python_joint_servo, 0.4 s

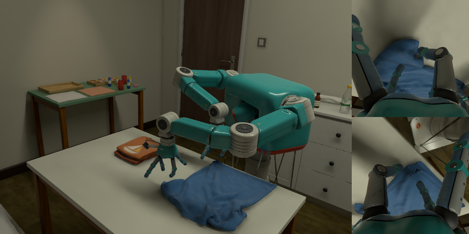R joints 102 16 -91 111 91 -70 -3, 274 34 56, 0 0 -100, -46 89 0, 42, tips 0 -28 123, 94 0 110, 0 27 123, -96 0 108. L joints 77 36 -63 74 -100 92 -21, 549 160 71, -1 0 -100, 30 -95 0, 42, tips 0 28 123, 96 0 108, 0 -28 123, -92 0 112. Torso joints 377. Base. Camera 844 1116 655, -30 -89 -33, -95 31 3
right.servo_j([1.775, 0.279, -1.592, 1.941, 1.588, -1.221, -0.056])
right.gripper.move(0.042)
right.move_thumb(0.000, -0.028, 0.123)
right.move_index(0.094, 0.000, 0.110)
right.move_middle(0.000, 0.027, 0.123)
right.move_ring(-0.096, 0.000, 0.108)
left.servo_j([1.336, 0.628, -1.104, 1.298, -1.747, 1.610, -0.364])
left.gripper.move(0.042)
left.move_thumb(0.000, 0.028, 0.123)
left.move_index(0.096, 0.000, 0.108)
left.move_middle(0.000, -0.028, 0.123)
left.move_ring(-0.092, 0.000, 0.112)
torso.move(0.377)
base.move(0.000, 0.000, 0.000)

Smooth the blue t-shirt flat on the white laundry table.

right.servo_j([1.783, 0.268, -1.607, 1.937, 1.581, -1.201, -0.093])
right.move_thumb(0.000, -0.027, 0.123)
right.move_index(0.097, 0.000, 0.108)
right.move_middle(0.000, 0.028, 0.123)
right.move_ring(-0.097, 0.000, 0.108)
left.servo_j([1.340, 0.609, -1.113, 1.259, -1.756, 1.595, -0.416])
left.move_ring(-0.096, 0.000, 0.108)
torso.move(0.378)
